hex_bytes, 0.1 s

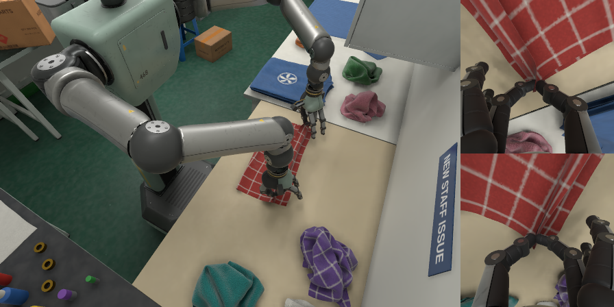R 120 760 378, 7 100 0, 99 -7 9, 0, tips 0 -10 144, 23 78 145, 0 3 144, -23 78 145. L 282 760 703, 2 100 -5, -43 6 90, 0, tips 0 6 142, 23 -78 145, 0 -6 145, -23 -78 145. Base. Camera 1592, -4 81 59, 100 4 0

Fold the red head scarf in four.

7F3812841800800800FFF8008008008008008008008008008008008007EB7EF8477EF801801FFF800800800800800800800800800800800800800800800
